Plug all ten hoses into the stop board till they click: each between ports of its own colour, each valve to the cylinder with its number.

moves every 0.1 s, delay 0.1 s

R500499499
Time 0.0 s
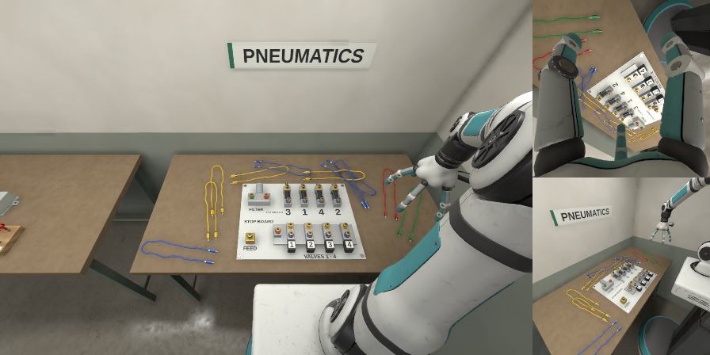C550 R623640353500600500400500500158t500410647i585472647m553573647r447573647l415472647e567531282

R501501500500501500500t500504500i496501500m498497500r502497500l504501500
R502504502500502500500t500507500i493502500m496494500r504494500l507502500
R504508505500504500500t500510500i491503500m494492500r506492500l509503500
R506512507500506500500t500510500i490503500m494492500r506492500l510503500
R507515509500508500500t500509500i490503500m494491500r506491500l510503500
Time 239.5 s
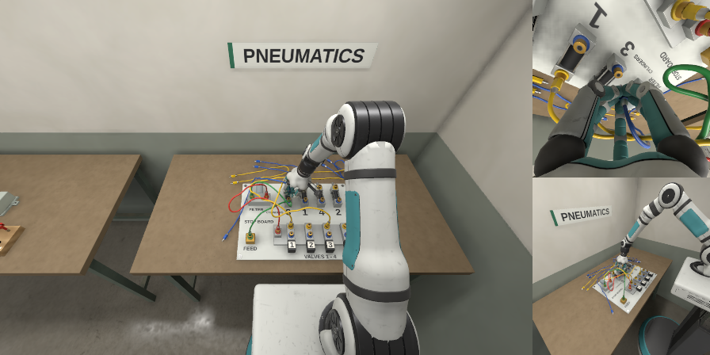C551 R531700397475597506405474517010t500492643i510498645m510511645r490511645l490498645e548560329

R501501499
hold
hold
hold
R501504499500500498500t500510494i479506486m486484487r513485488l522506485
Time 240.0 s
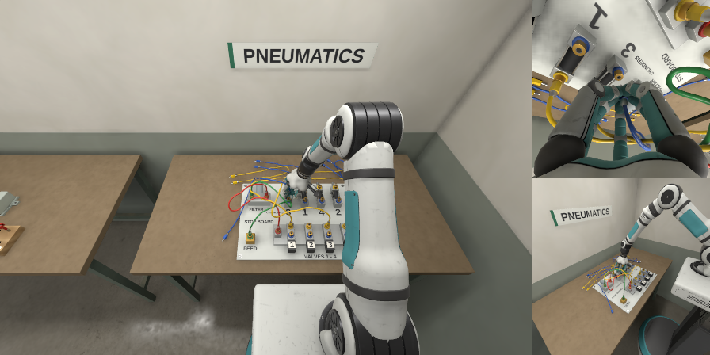C550 R531701398475597506405474517010t500492643i510498645m510511645r490511645l490498645e548561330

R501508499500500497500t500516488i471509476m481477478r518478479l530509475
R501509499500500498500t500517488i470509475m480476477r519477478l531509474
R501507499t500517488
R501506499r519477478l531509474
R501505499
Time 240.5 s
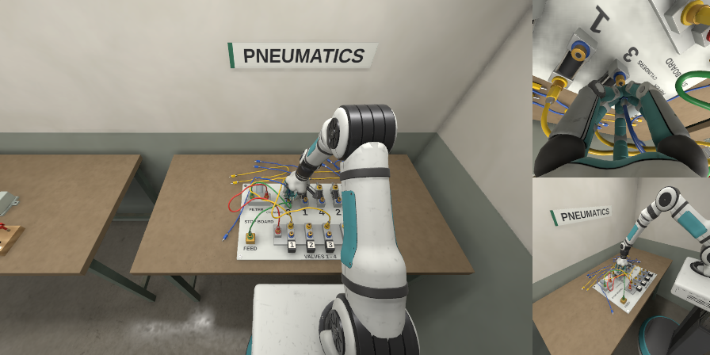C550 R531705398478597506404477516008t500493643i509498645m510510645r490510644l491498645e547563332

R501505499
R501504499
R501504499i470509475
R501505499
hold
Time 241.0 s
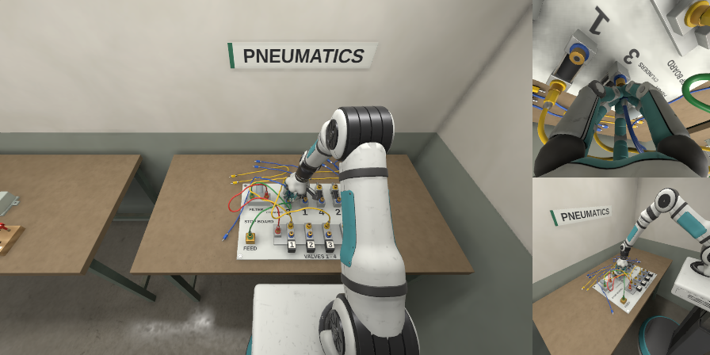C550 R531708398478597506404477517008t500493643i509498645m510510645r490510644l491498645e547565334

Rm480476477
hold
hold
R500508499t500525478i460512458m474468461r525469462l541511457
R500512499t500528474i457513451m472465454r527466455l544512450
R500512499t500528474i457513450m472465453r527466454l544512449
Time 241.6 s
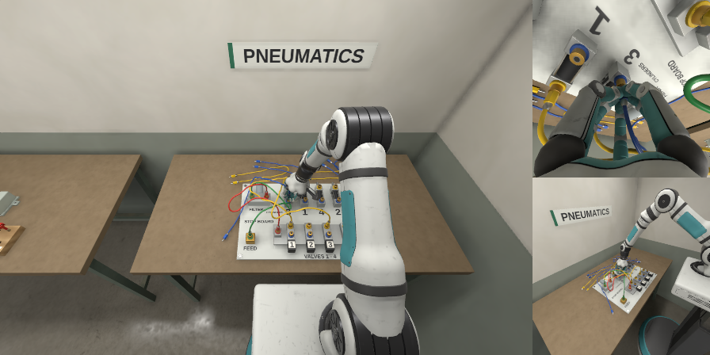C550 R531708398478597506404477517008t500494642i509498645m510510645r490510644l491498645e547565334

R499514499
R499516499
R499517499
R499515499
R499516499
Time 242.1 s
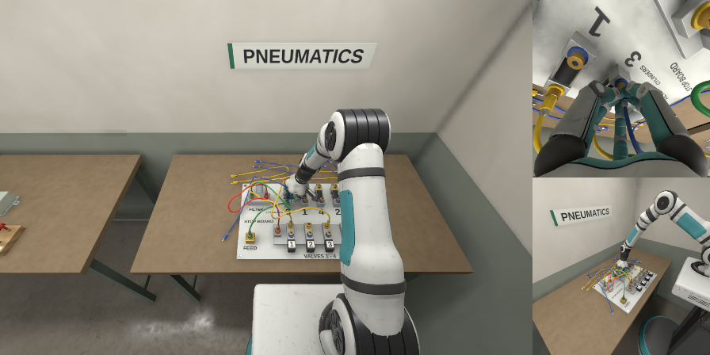C550 R531710399478597506404477516007t500495641i509499644m510510644r490510644l491499644e547567336

hold
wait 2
R499509499
R500503499
R500500499
R501498499
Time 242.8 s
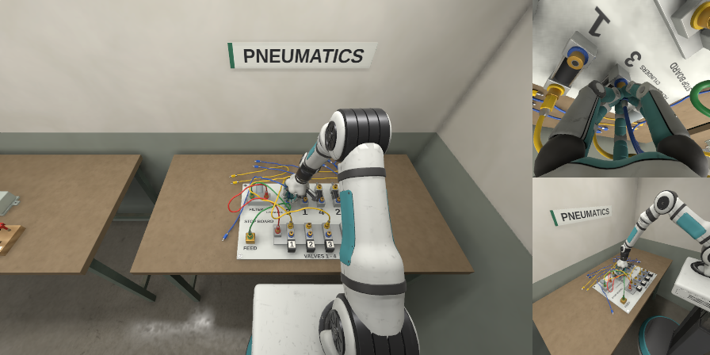C550 R531710398478597506404477516007t500495641i509499644m510510644r490510644l491499644e547566335

R501498499
hold
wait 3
Rt500515489i473508479m483479480r517479481l527508478
R501499499t500501500i499500500m500499500r500499500l501500500
Rt500499500i500500499m500500501r499500500l499500500
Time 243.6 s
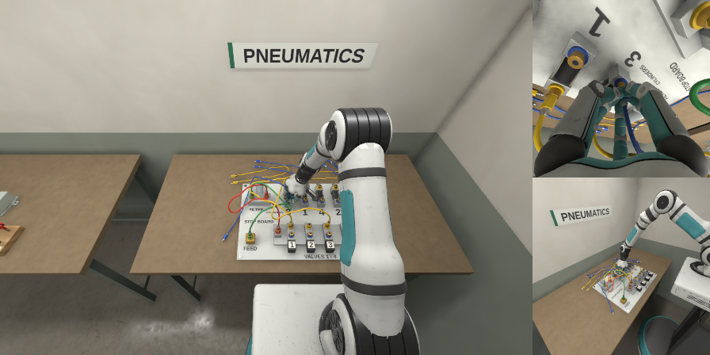C550 R531710397478597506404478516008t500494642i509498645m510510645r490510644l491498645e547566334

Ri500500499m500500499r500500499
R500501499t500500499i499500499
Rt500500499i500500499m500500499r501500499l501500499
Rt500496499i503499499m502503499r498503499l497499499
Rt500490502i509496500m503507500r496508500l491496500
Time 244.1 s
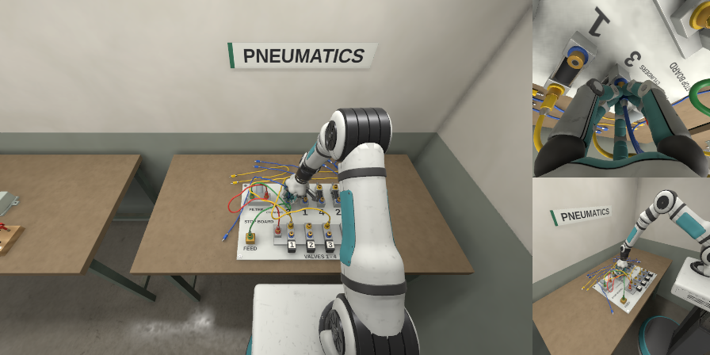C550 R531710398478597506404477516013t500491642i512498645m512512645r488512645l488498646e547566334

Rt500489503i509496501m502506501r497508501l491496500
Rt500490504i508496502r498505502l492496501
Rr500502502l495498501
R502497499t500495502i504498501m501502501r500502502l496498501
R503490499t500493501i506498501m503505501r498505501l494498501
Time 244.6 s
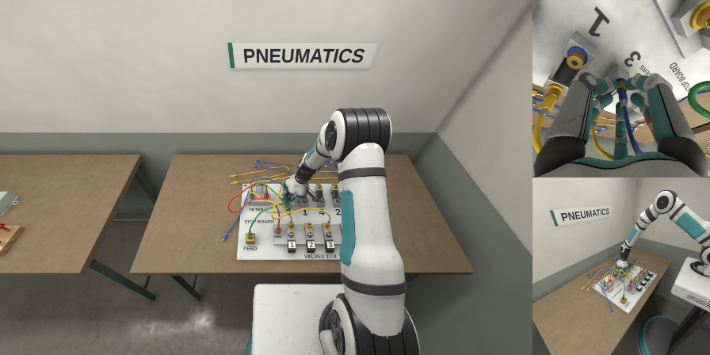C550 R531710397478597506404477517031t500478646i522493646m514518646r485520646l478493646e547566334

R506482498t500490500i509497500m505508500r495508500l491497500
R511472497t500492500m504507500r495508500
R516464496r495507500l495498500
R521462495r498503500
R523464494r500499500
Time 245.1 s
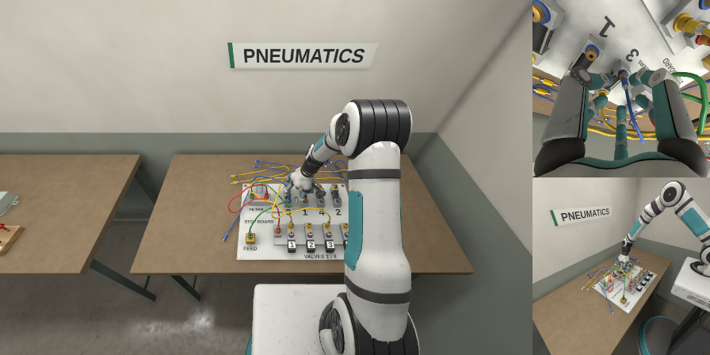C550 R537696396478597506404477517050t500468647i530490646m519526646r480528647l470490646e550558328

R521465495r501498500
R519466496
R514473497r501499500
R509481498
R504491499
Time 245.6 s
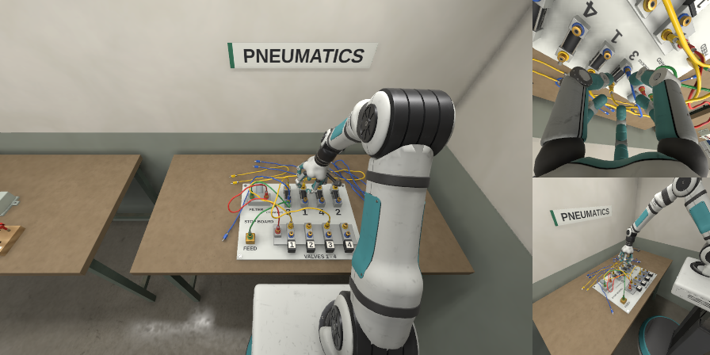C550 R546679395478597506404477517050t500468647i531490646m519527646r481527647l469490646e554548318

R502497499
hold
hold
R495496491t500502500i499500500m499499500r501499500l501500500
R488493482t500505500i496501500m497496500r503496500l504501500
R479488470500501500500t500509500i492502500m495493500r505493500l508503500
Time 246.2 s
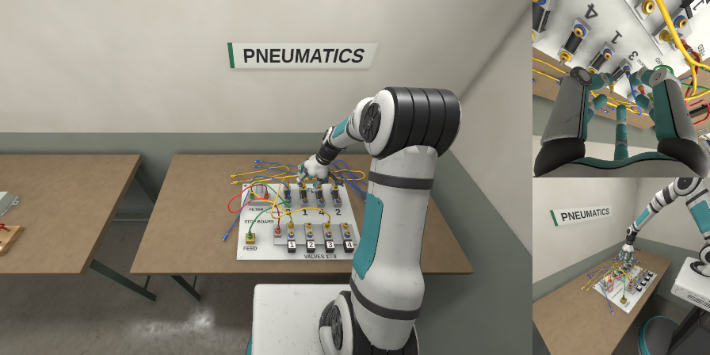C551 R546678393478597506404477517049t500468647i531490646m519526646r481527647l469490646e554546316

R471485461499504500500t500510500i490503500m494491500r506491500l510503500
R467483456497510500500t500505500i490504500m494491500r506491500l510503500
R466484455494516499500t500505500i495502500m497496500r503495500l505502500
R464487457493520499500t500504500i495502500m497496500r503496500l504502500
R461490459493523499500t500509496i489503494m493491494r507490494l511504494
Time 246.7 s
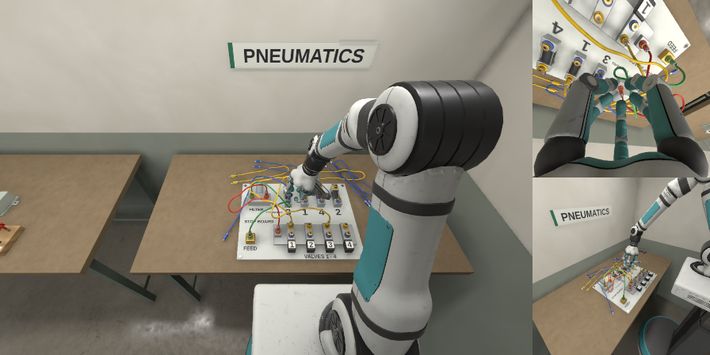C550 R530670373480598505407479532026t500478647i520494647m512517647r488517647l480493647e548535299

R459494463492526499500t500501500i499500500m499499500r501499500l501500500
R459498466492527499500t500500501i500500501m500500501l500500501
R459502470492527498500i504499503
R458504473492527498500
R458506474493528498500
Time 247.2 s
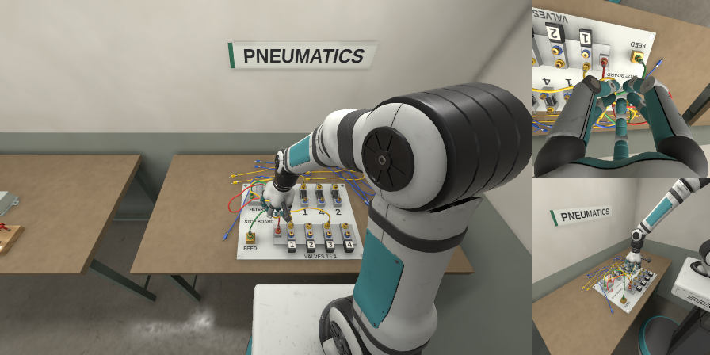C550 R507668353485599500433490574019t500482647i517494646m510514647r490514646l483495647e541531288

R458507474493528498500
R456509475493529497500
R455513477494529497500
R455521483494529497500
R457530489494529496500
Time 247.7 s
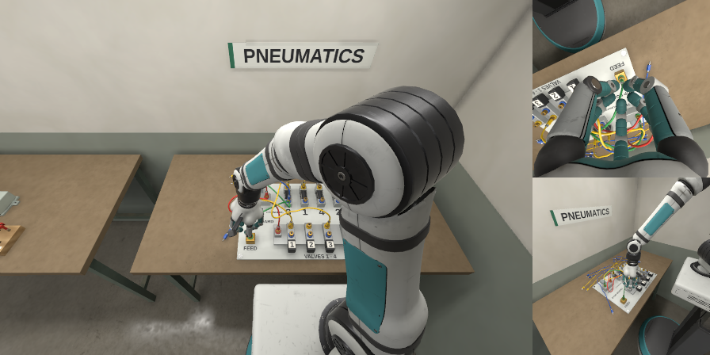C550 R483673339490599495481503598020t500482647i517495647m510514647r489515647l483495647e529534289

R462540498495528496500
R469545508496526497500t500499500m501501500l499500500
R480545522496522497500t500495500i504499500m503504500r498503500l496498500
R490541535497518498500t500494500i506498500m504505500r496505500l494498500
R501532543499511499500
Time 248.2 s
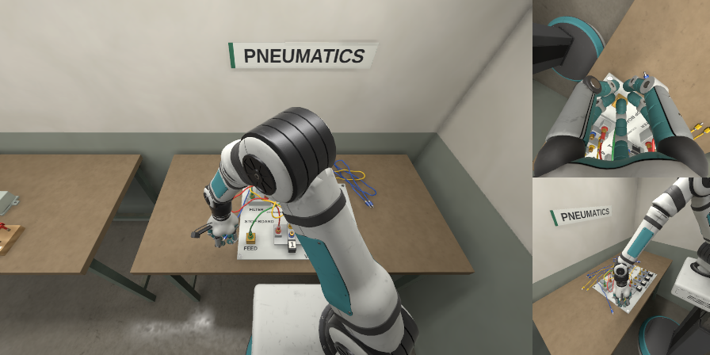C550 R464695341495599489530512595022t500481647i518494647m511515647r489515647l482494647e510550304

R508521543500505500500r498503500
R509512534
R507507522
R504503510
hold
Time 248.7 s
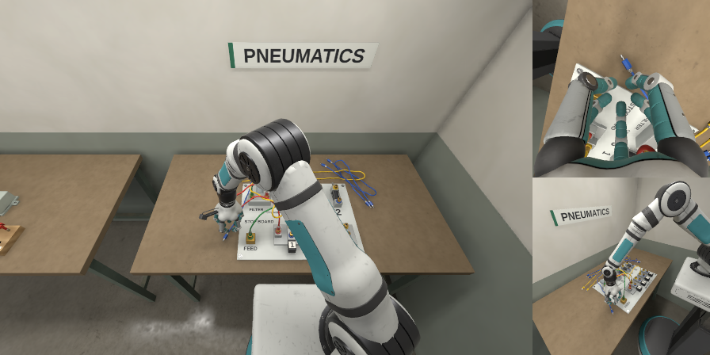C550 R466706360495599488540513591032t500476647i523493647m514519647r486519647l477493647e507563318

hold
hold
hold
R497505497
R493513495500501500500
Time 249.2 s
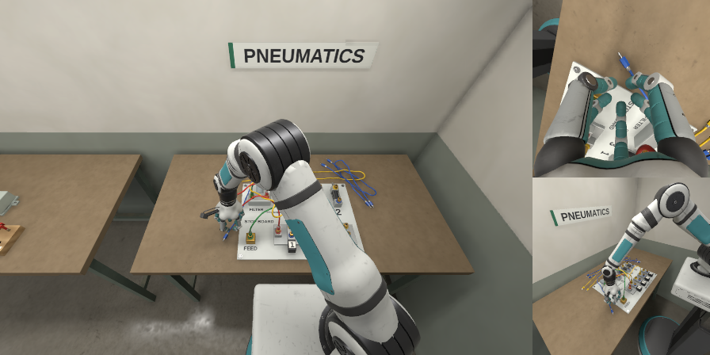C550 R466707361495599489540513591032t500476647i523493647m514519647r486519647l477493647e507564318

R489520493501502500500
R487524493501502500500
R489525494
R492525495500501500500
R496520497
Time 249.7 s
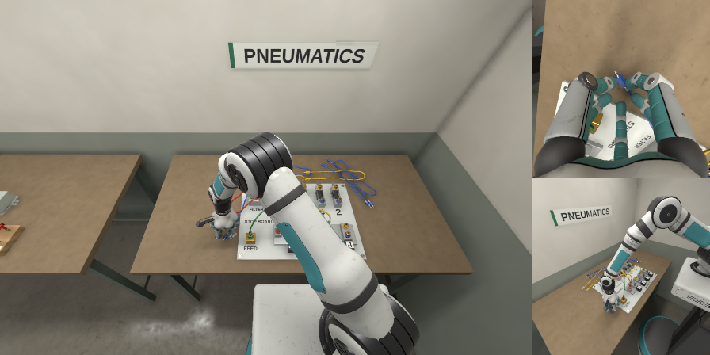C550 R460720358495599489543512590032t500476647i523493647m514519647r486519647l477493647e501572320

R500513498
R501508499
R501505499
R501503499
R501503499t500500499
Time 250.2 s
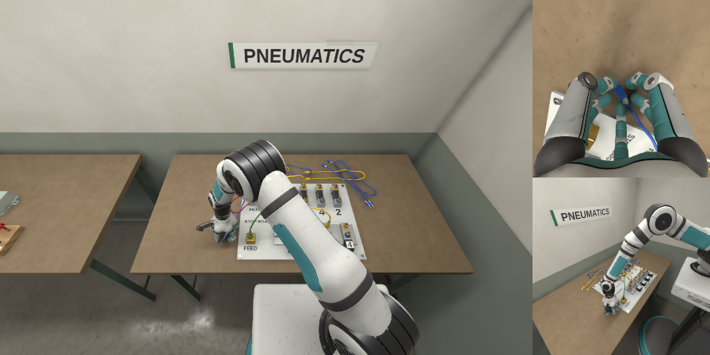C550 R459726358495599489543512589032t500476647i523493647m514519647r486519646l477493647e498578322

hold
Rt500503500i498500500m499500501r501500501l502501500
Rt500505500i495501500m498497501r503497501l505502500
Rl505502500
Rt500506500i495502500m497496501r503497501l506502500
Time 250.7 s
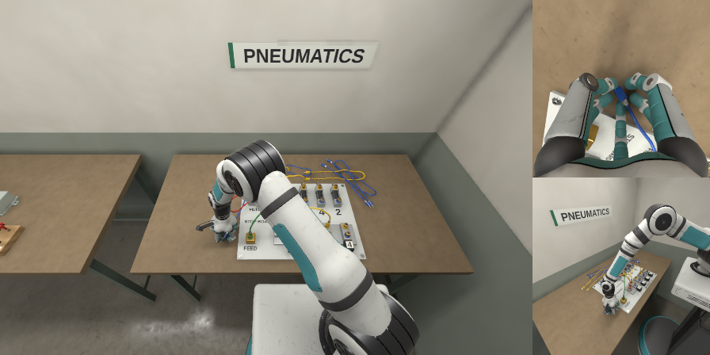C550 R458726358495599490543511589027t500479647i521493647m512517646r487517646l479494647e498578322

Rt500505500i495502500m497496500r502499500l506502500
Rt500500499i495502500m497496500r500501500l506502500
Rt500500499i495502500m499499500l506502500
Ri494502500
Ri494502500l502500499
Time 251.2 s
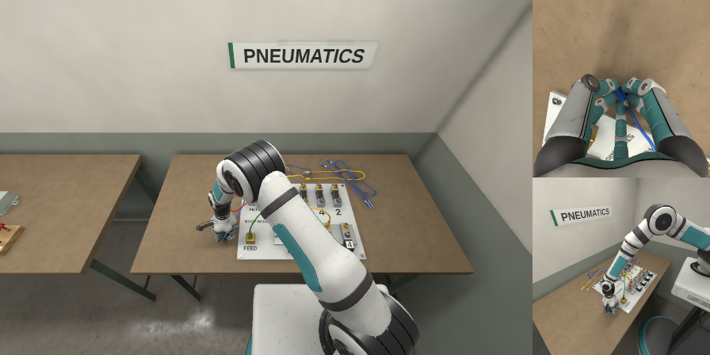C550 R458726358495599490543511589023t500479647i514495647m510514647r487516647l485495648e498578322

Ri494502499
Rt500504498i495502496m497496497r503497498l508502496
Rt500507497i491503493m494492495r506493496l513504493
R502502497t500510495i487504491m492489493r509490494l517505491
R502499498r508490494
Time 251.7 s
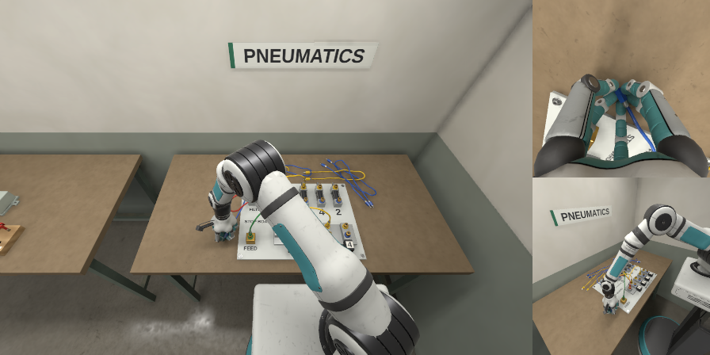C550 R458726358495599489543512589021t500480646i512497646m510512646r488516646l486496648e498578322

R502496499i488503493m492492494r507490494
R501493499r507490494
R501491499t500504498i492501496m494496497r505493496l512502494
R501491498
R501492499
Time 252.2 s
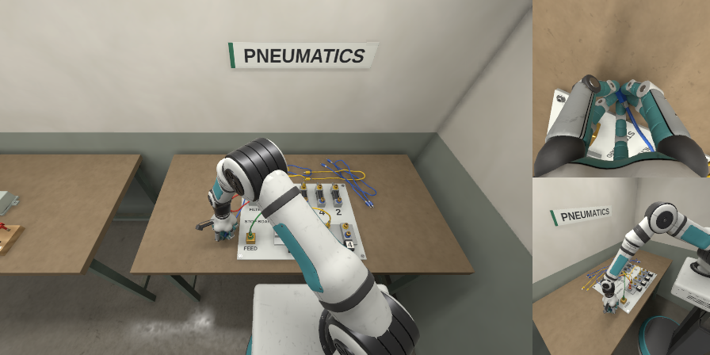C550 R459723358495599489543512589019t500482646i512497646m510511646r488515646l487496648e499576321

Ri491502495
R501498499
hold
hold
R501497499t500509495i485504491m489490492r510488492l520505488
R501495499t500516491i476506483m484483485r515481485l528507480
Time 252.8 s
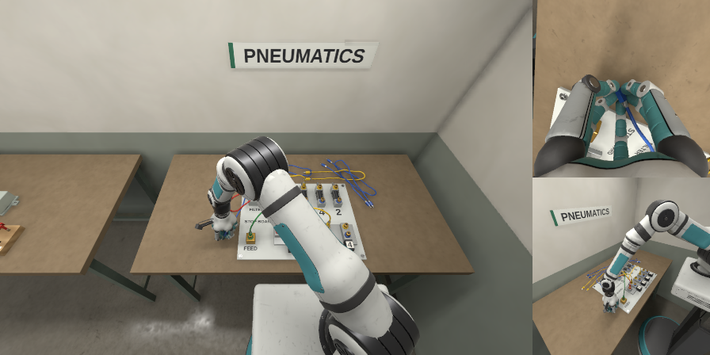C550 R459722357495599489543512589019t500482646i512497647m510511646r488515646l487496648e499575321

R501495499t500518489i473507480m482481482r517478482l531508476
R501494499m483482483l531508477
R501491499i474507481
R501489499r517480483
R501486499m483483484
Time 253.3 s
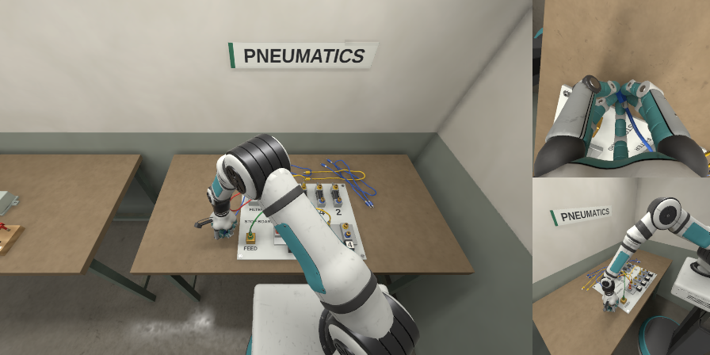C550 R459719357495599489543512589013t500486644i511497646m509510645r489512645l488496647e500573320

R501484499t500509494m482483483r516487486l527509478
R501484500i476506483r517488488l527509479
R501488499
R501493499
Rr517488487
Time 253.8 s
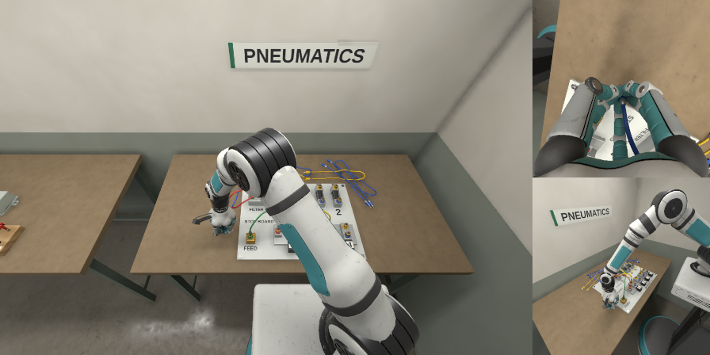C550 R459712358495599489543512589009t500490641i509497645m509510645r489509644l490496646e502568318

Rr518489487
hold
hold
Ri476506483r518489487
R500498500t500507496i479505486m483484485r517491488l525508481
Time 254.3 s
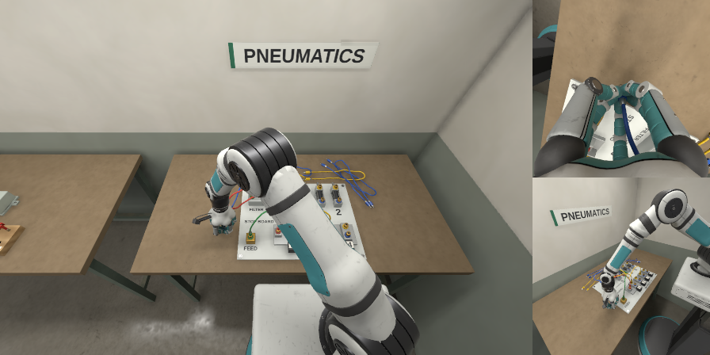C550 R459712358495599489543512589009t500490641i509497645m509510645r490509644l490496646e502568318

R495494503t500505497i482503489m485487488r516493491l523507484
R488489507t500504498i484503490m486489489r515496492l521506485
R478481514t500503498i485502491m486490490r513497493l519505487
R471474521t500503499i484506490m489489491r508491493l517506489
R473468527501498501500t500502499i485506490r507490494l516506490
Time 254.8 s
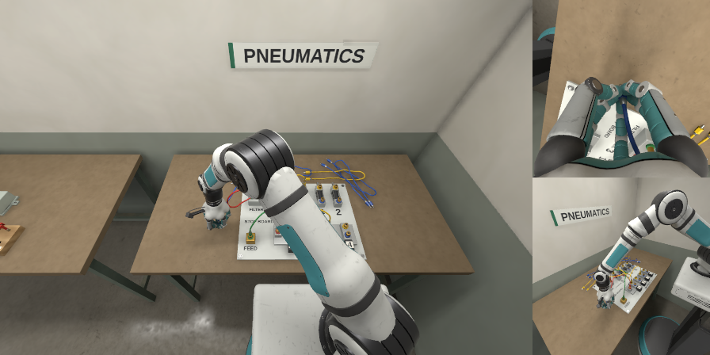C550 R451706363495599489543512589010t500490642i510496646m510510645r492512644l490496646e501568317

R479464531501496501500i486505491m490490492r506491494
R491462535501493501500t500502499l516506490
R503463537502490502500
R513464538502489503500i487505492m491491493
R519465537502488503500t500501499r507493494l515506490
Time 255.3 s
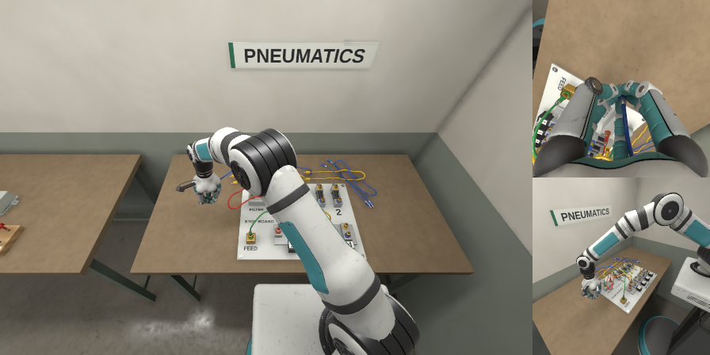C550 R445686382494599491531511594010t500489642i510496646m510509645r490511644l490496647e503570319

R523466536503486502500
R525467534503485502500
R530468530503485502500r507492495l515506491
R536470526503484503500t500502500
R543475517503483503500
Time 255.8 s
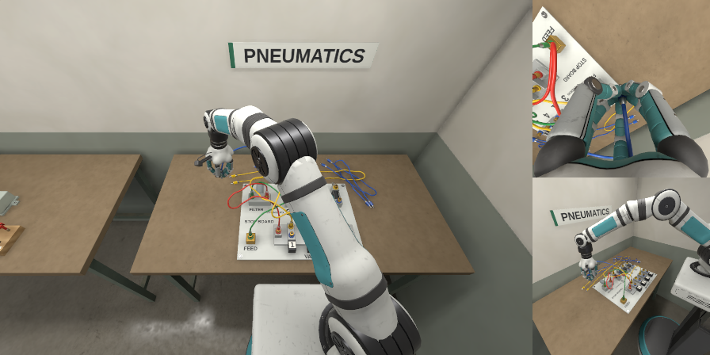C550 R459669401491599493504507600011t500489642i510496646m510509645r490511644l489496647e512567324

R548479507504482502500
R551484498504482502500m490491493
R553489491504482502500t500504498i485506490m489489492r508490493l518506489
R554492488504481502500i484506490m488488491r509490492l519507488
R553492487504481502500t500505497i482506488m487487489r510488491l520507486
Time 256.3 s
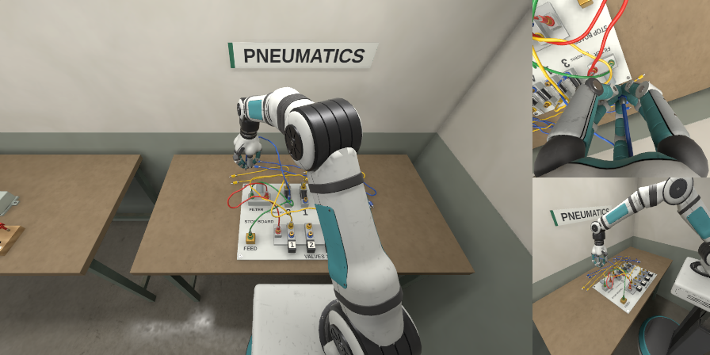C550 R486660403488599497469499595010t500490643i510496646m510509646r490511645l490496647e526554320

R552493486504481501500t500506496i481507487m487486488r511487490l521508485
R553494485504481501500
R552495483504481501500t500506497
R551497480504481501500
R549500476505481501500
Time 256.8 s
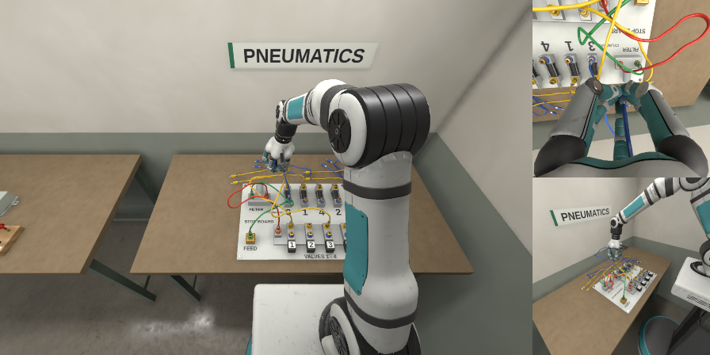C550 R514657395485599500437491577009t500490642i510496646m510509646r490511645l490496647e540543310

R548502473505482501500
R546505469504482501500
R543507467504483501500
R542509466504484500500
R541510464504484500500
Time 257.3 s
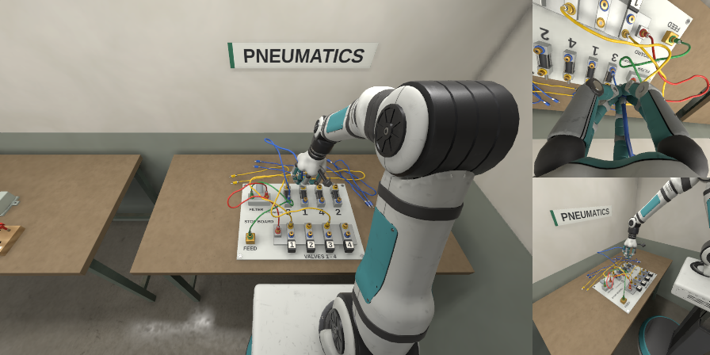C550 R539660379482598503416483551009t500490643i510496646m510509646r490511645l490496647e550535299

R540510464504485500500
R540511464504486500500
R540515465503488500500
R538520468503489500500
R531531476503490500500
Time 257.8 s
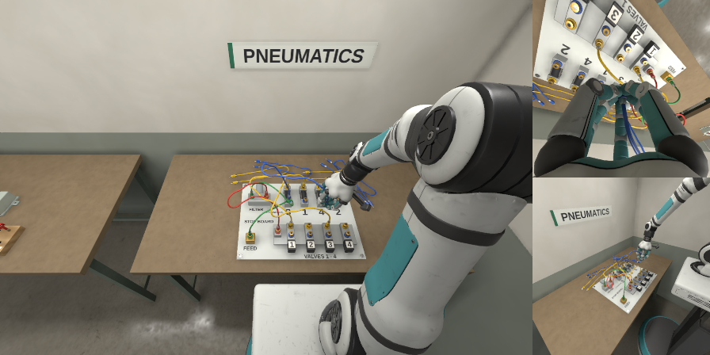C550 R561668360480598505406479526009t500490643i510496646m510509646r490511645l490496647e557532290

R523541484502492500500
R515546492501495499500
R508547496
R503542498
R501533499
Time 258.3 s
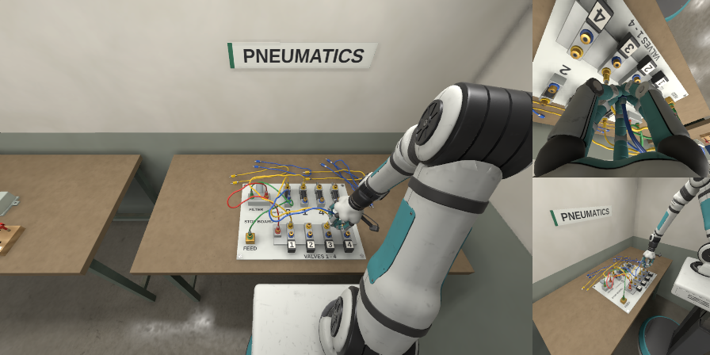C550 R570692354479598505404478516009t500490643i510496646m510509646r490511645l490496647e566539303

R501522499
R501514499
R500506499
R500501499
hold
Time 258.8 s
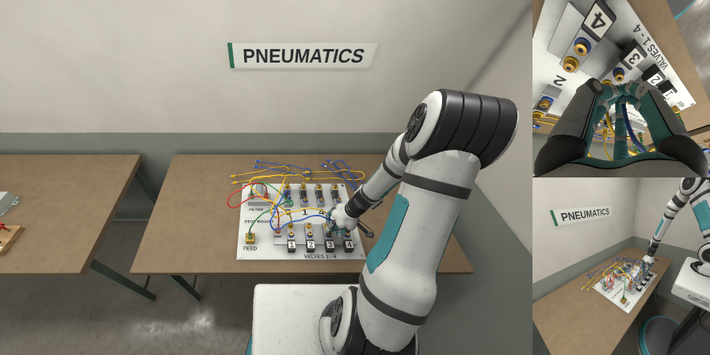C550 R571701354479598506404479516009t500490643i510496646m510509646r490511645l490496647e569546313

hold
hold
hold
hold
hold
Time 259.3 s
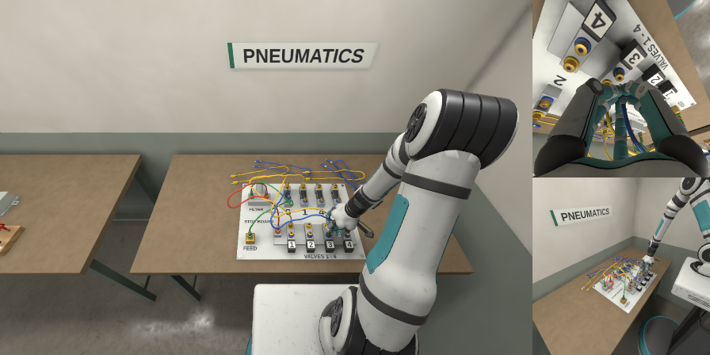C550 R571701354480598506404479516009t500490643i510496646m510509646r490511645l490496647e569546313

R499499499
hold
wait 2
R501504499500500499500
R501507499500500498500t500512492i473509479m482479481r516481483l529510477
R500508499t500515489i468511473m479475475r518477478l534512471
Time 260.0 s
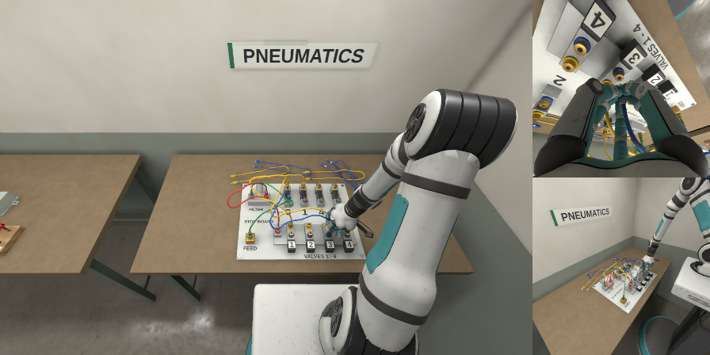C550 R571702354480598506403480516009t500490643i510496646m510509646r490511645l490496647e569547314

R500508499t500515489
R501507499r518477478
R501505499
R500504499
R500504499
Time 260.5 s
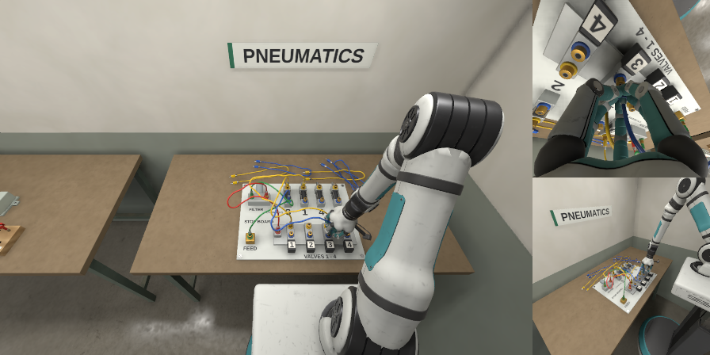C550 R571706354481598506403481516008t500491642i509496646m510508645r491510644l490496647e570550317

R500505499
R500505499
hold
hold
R500506499t500523481i459514456m473467458r525469463l543514453
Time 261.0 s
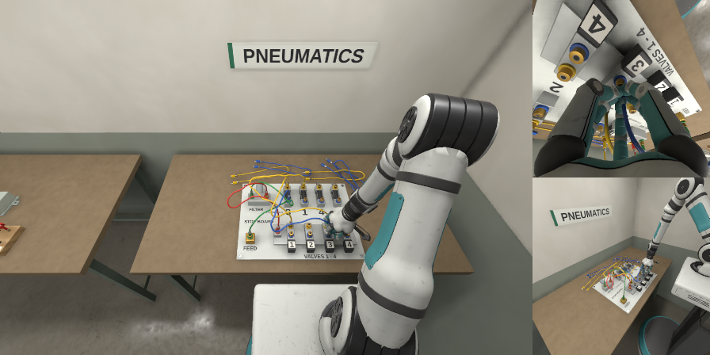C550 R571708354481598506403481516008t500491642i509497646m510509645r491510644l490497647e571551318

R500510499t500526477i456515448m471465451r527466455l546515445
R500512499t500526477i456515447m470464450l546515444
R499512500t500526476
R499512499t500525477m471464450
R499515499
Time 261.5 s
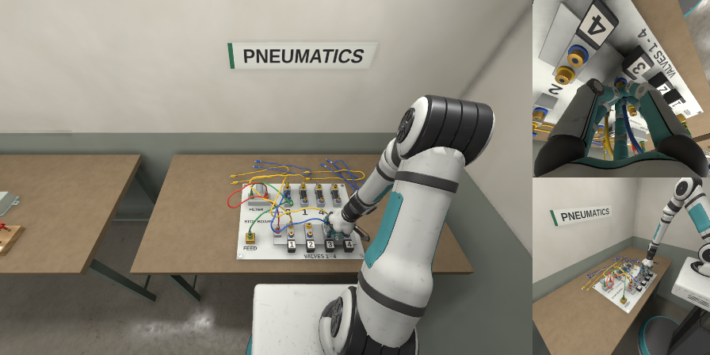C550 R571710355481598506403480516006t500493641i509497645m510508645r491510644l491497646e571552320

R499516500
R498517500
hold
hold
hold
R499509499
